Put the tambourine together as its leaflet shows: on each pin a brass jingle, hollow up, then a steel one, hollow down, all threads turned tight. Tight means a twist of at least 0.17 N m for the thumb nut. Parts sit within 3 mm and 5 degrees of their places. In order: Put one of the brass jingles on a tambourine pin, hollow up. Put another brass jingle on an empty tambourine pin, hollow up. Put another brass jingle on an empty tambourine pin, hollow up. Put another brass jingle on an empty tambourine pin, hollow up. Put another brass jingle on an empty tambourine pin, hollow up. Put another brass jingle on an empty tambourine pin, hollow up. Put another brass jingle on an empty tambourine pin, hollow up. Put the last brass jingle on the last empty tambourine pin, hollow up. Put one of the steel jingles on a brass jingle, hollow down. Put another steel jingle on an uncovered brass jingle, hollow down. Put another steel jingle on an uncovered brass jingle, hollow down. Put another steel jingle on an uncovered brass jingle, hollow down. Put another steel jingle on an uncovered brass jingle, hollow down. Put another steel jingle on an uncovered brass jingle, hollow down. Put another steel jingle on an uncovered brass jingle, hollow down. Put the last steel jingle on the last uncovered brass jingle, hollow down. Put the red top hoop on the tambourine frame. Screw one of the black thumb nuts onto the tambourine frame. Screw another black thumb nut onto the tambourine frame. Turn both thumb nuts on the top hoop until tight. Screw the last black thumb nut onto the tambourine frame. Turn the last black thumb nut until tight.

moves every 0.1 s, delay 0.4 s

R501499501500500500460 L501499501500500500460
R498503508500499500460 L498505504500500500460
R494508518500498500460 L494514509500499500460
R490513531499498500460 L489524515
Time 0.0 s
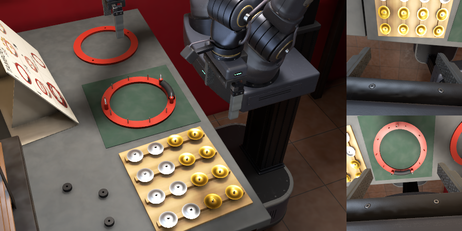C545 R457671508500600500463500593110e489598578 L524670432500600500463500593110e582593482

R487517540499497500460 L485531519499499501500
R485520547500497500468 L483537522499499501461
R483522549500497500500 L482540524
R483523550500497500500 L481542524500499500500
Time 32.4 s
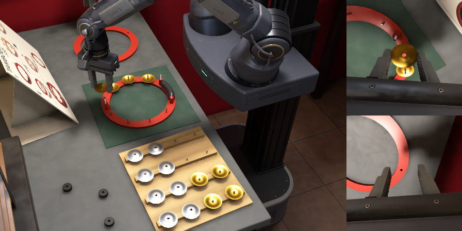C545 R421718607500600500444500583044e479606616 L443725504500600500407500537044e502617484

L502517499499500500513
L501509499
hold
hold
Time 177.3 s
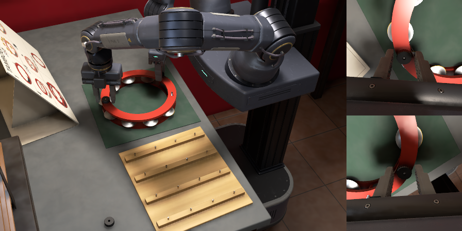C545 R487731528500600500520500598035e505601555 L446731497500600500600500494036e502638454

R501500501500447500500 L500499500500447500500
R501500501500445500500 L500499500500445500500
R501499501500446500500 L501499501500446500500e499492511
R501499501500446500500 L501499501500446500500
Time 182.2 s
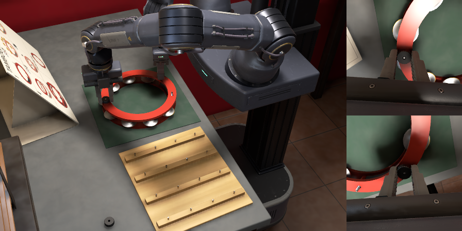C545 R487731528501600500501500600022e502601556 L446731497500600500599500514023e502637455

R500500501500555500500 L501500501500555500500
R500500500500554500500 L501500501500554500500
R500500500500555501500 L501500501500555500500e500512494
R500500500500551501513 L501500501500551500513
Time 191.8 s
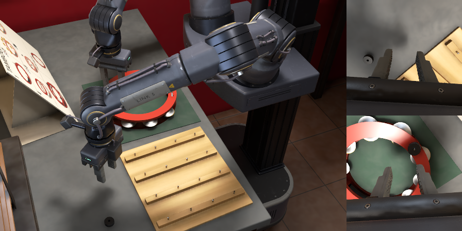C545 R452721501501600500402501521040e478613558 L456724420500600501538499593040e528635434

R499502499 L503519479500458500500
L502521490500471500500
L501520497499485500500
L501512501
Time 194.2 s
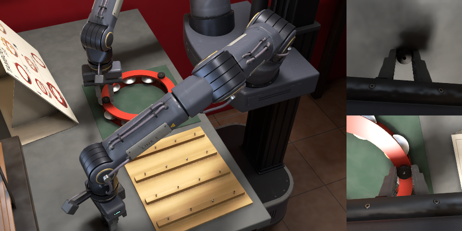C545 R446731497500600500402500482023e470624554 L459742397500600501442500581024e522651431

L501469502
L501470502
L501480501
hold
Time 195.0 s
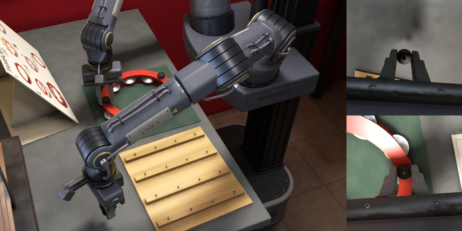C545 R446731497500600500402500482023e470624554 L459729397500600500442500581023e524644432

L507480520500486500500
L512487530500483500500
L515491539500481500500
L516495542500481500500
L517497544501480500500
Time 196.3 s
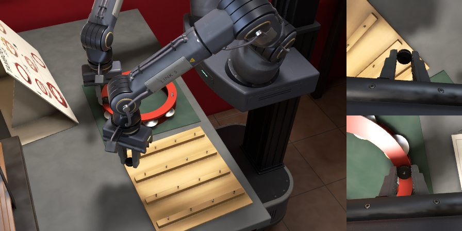C545 R446731497500600500402500482023e470624554 L471722431500600500406500534023e534618444

L517499544500480500500
L517500544500480499500
L517499544500480499500
L516499543500481500500
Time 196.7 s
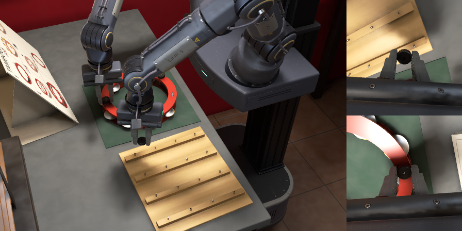C545 R446731497500600500402500482023e470624554 L478722449500600500400500507023e536610451

L516499544500481500500
L516499543500481500500
L517499543500481500500
L516500541501480500500e495494517
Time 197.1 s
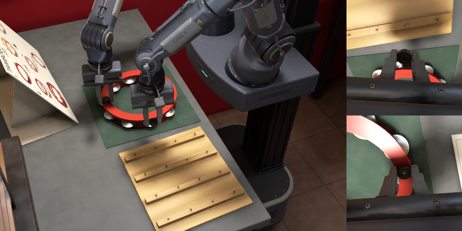C545 R446731497500600500402500482023e470624554 L484722464500600500402500482023e536605459

L515500539501480500500e495495517
L514499535500481500500e494494522
L512499531500481500500e495492527
L510499525500480500500e496492529
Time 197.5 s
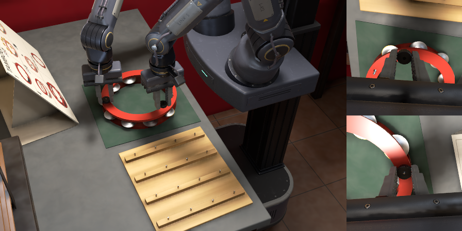C545 R446731497500600500402500482023e470624554 L491722485500600499412500453023e535600468

L507500519500482500500e499493532
L505500511500489500500e500495524
L502499504500496500500e500498510
hold
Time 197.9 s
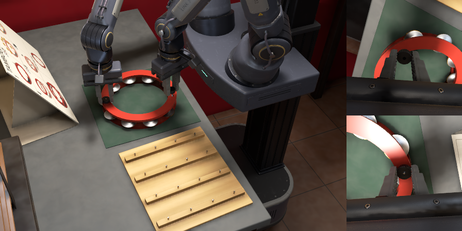C545 R446731497500600500402500482023e470624554 L496722498500600500426500433023e533597477

hold
L500500501
hold
L499503502
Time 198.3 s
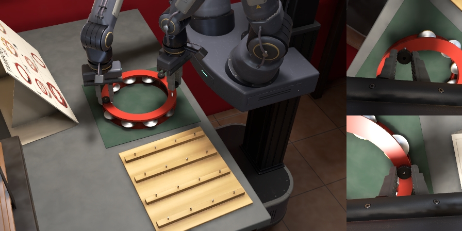C545 R446731498500600500402500482023e470624554 L499722504500600500441500419023e533595486

L497509503e488503511
L496513504e483505515
L497513503500500501500e484506514
L499510502500496501500e488504513
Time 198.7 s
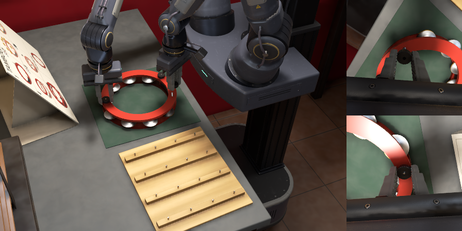C545 R446731498500600500402500482023e470624554 L498722504500600500441500419023e532595486

L500506500500488500500e492502515
L500503500500483500500e496501516
L500502500500481500500
L501502500500481500500
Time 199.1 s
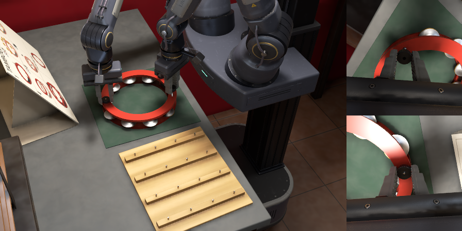C545 R446731498500600500402500482023e470624554 L497727505500600500442500419023e527597491

L501503501500480500500
L501503501500485500500
L501503501500492500500e496502514
L500503500
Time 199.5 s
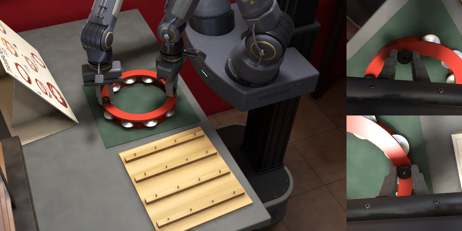C545 R446731498500600500402500482022e470624554 L496729505500600500459500409023e525597497

L501504501
hold
hold
hold
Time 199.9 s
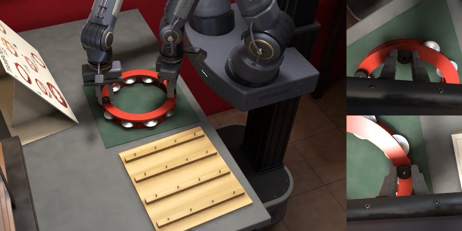C545 R446731498500600500402500482022e470624554 L497730505500600500479500402023e524598503

L500500501500523500500e499501504
L501500501500547500500
L501500501500558501500
L501500501500558500500
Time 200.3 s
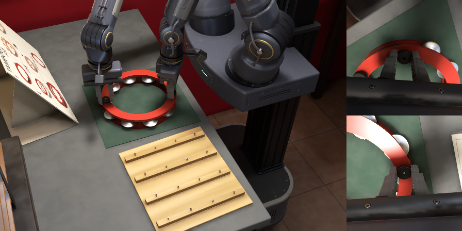C545 R446731498500600500402500482022e470624554 L497731505500600500479500402023e523598504

L501500501500559500500
L501500501500557500500
L501500501500558500500
L501500501500557500500
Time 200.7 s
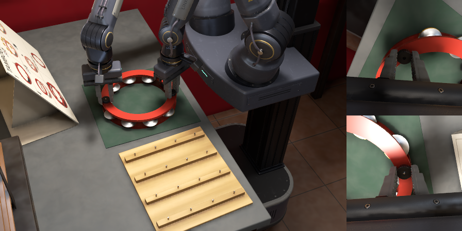C545 R446731498500600500402500482022e470624554 L497731505500600500426500433023e523599503

L501500501500559500500
L501500501500558500500
L501500500500557500500
L501500500501557500500
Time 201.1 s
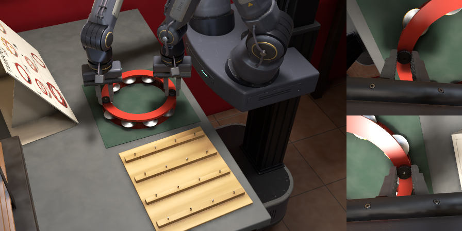C545 R446731498500600500402500482022e470624554 L497731505500600500401500511023e522599495

L501500500500558500500e497508473
L501500500500558500500
L501500500500558500500
L501500500500557500500
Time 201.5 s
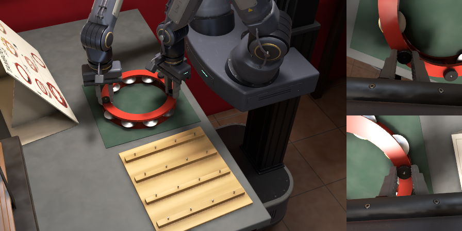C545 R446731498500600500402500482022e470624554 L497731505500600500441500581023e522600487

L501500501500557500500
L501500500500557500500
L500500500500558500500
L500500500500558500500
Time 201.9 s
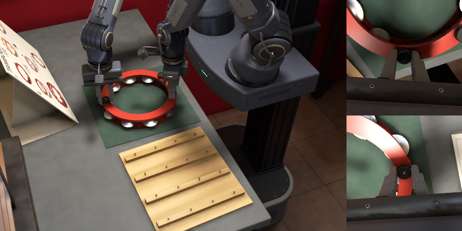C545 R446731498500600500402500482022e470624554 L497731505500600500521500598023e521603477

L500500501500557500500
L500500501500557500500
L500500501500558500500
L500500501500559500500
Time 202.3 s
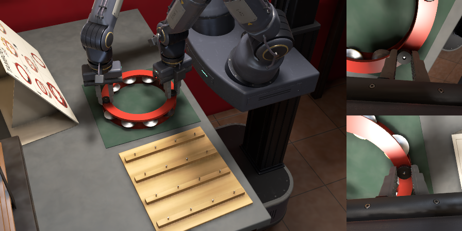C545 R446731498500600500402500482022e470624554 L497731505500600500587500549023e520607469

L500500501500558500500
L500500501500559500500
L500500501500559500500e498514485
L500500501500557500500
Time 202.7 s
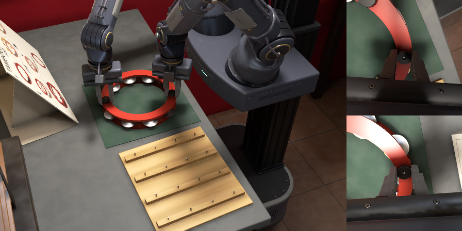C545 R446731498500600500402500482022e470624554 L497731505500600500595500470023e520611463

L500500502500558500500
L500500502500555500513
L500500502500536500500
hold
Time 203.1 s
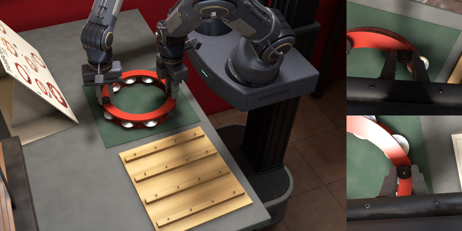C545 R446731498500600500402500482022e470624554 L497731505500600500542500409023e519615457

hold
hold
L501500500500500500500
hold
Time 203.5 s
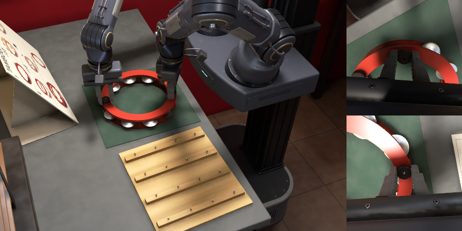C545 R446731498500600500402500482022e470624554 L497731505500600500480500402023e519619453

hold
hold
L501499501500476500500
L501499501500453500500
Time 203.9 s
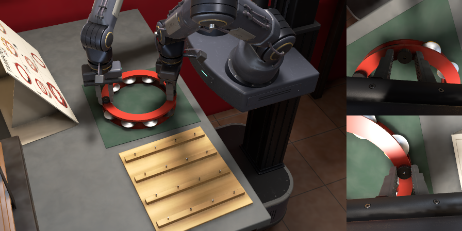C545 R446731498500600500402500482022e470624554 L496732505500600500480500402036e519619453

L501499501499442500500e500491510
L501499501499443500500
L501499501500441500500
L501500501500441500500
L501500500500441500500
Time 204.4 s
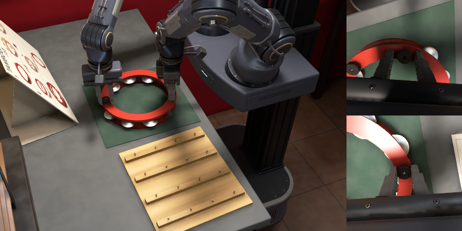C545 R446731498500600500402500482022e470624554 L496731505500600500512500401036e519617455

L501499500500442500500
L501499501500442500500
L501499501499441500500
L501499501499441500500e500492514
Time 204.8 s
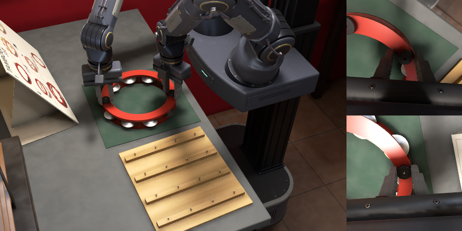C545 R446731498500600500402500482022e470624554 L497731505500600500581500442036e519613460

L501499501500441500500
L501500501500442500500
L501500501500442500500
L501499501500443500500
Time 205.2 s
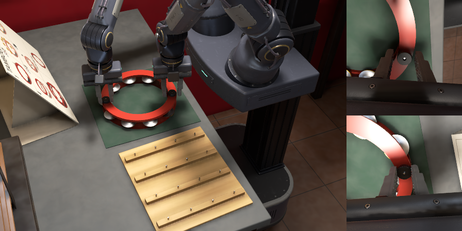C545 R446731498500600500402500482022e470624554 L497731505500600500598500522036e520609466

L501499500500441500500
L501499500500442500500
L501499501500443500500
L501499501500442500500
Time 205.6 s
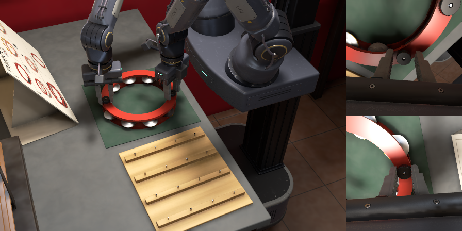C545 R446731498500600500402500482022e470624554 L497731505500600500550500587036e520605473

L501500501500442500500
L501500500500443500500e500496518
L501500500500443500500
L500499500500442500500
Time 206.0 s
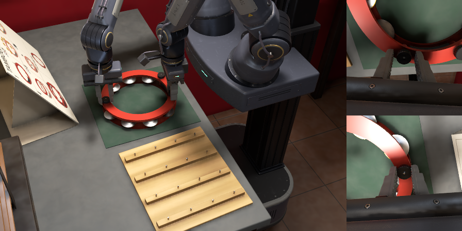C545 R446731498500600500402500482022e470624554 L497731505500600500468500595036e521602481

L501499501500442500500
L500499501500441500500
L501499501500442500500
L501499500499442500500e501499519
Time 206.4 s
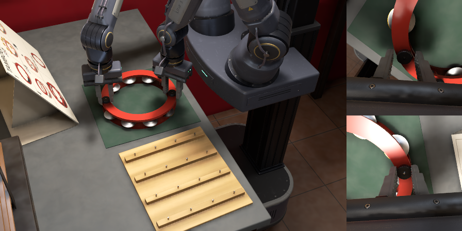C545 R446731498500600500402500482022e470624554 L497731505500600501408500540036e522600490

L501500500499441500500
L501500500500441500500e501501526
L501499501500446500500e502502533
L501499501500465500500
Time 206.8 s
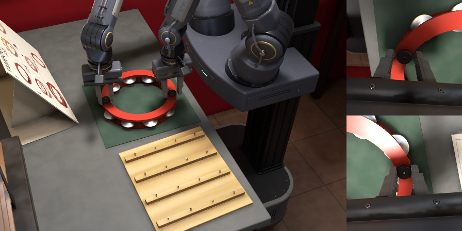C545 R446731498500600500402500482022e470624554 L497731505500600500409500459036e523599499

hold
hold
L501499500500501500465
L501499501
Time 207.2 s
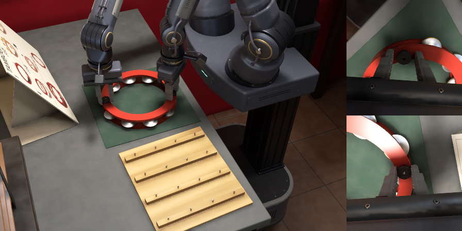C545 R446731498500600500402500482022e470624554 L497731505500600500469500405036e523599509

hold
hold
hold
hold
hold
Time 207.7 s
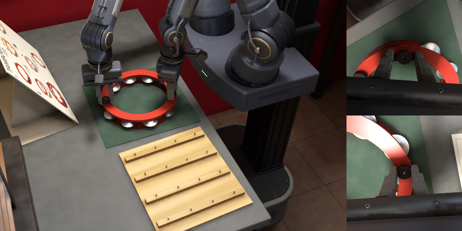C545 R446731498500600500402500482022e470624554 L497731505500600500480500402036e524599511

hold
L501500500500523500500
L501500500500546500500
L501500500500558500500
L501500500500557500500
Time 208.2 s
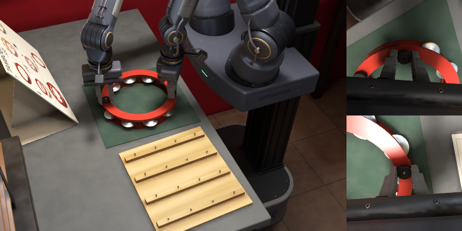C545 R446731498500600500402500482022e470624554 L497731505500600500480500402023e524599511

L501500501500558500500
L501500501500558500500
L501500501500558500500
L501500501501558500500
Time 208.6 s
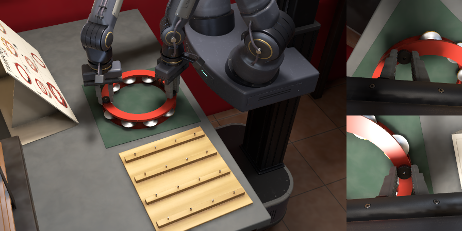C545 R446731498500600500402500482022e470624554 L497731505500600500433500425023e523598506

L501500501501559500500
L501500501500559500500
L501500501500558500500
L501500501500557500500e497506475
